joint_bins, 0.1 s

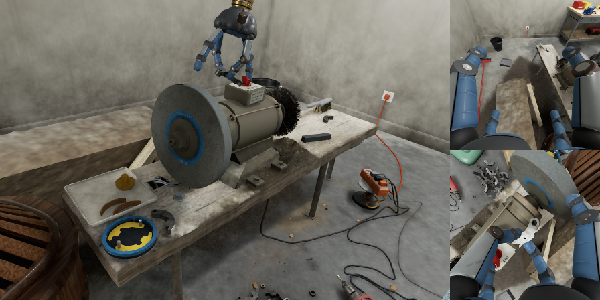R joints -103 -55 87 80 62 -95 -60, 538 -551 357, -24 10 -97, 40 92 0, 10, tips 0 -20 179, 115 0 177, -2 10 174, -118 -7 176. L joints 81 31 -74 134 58 -75 128, 641 195 726, 66 -56 -50, -13 -74 66, 195, tips 0 110 179, 110 0 179, 0 -110 179, -110 0 179. Torso joints 417. Base. Camera -314 -828 579, 84 25 -48, 33 -94 8

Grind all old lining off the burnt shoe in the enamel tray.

129 127 129 131 129 126 130 0 128 128 128 128 128 128 128 128 128 128 128 128 128 128 128 128 128 128 128 255 128 128 128 128 128 128 128 128 128 128 128 128 128 128 128 128
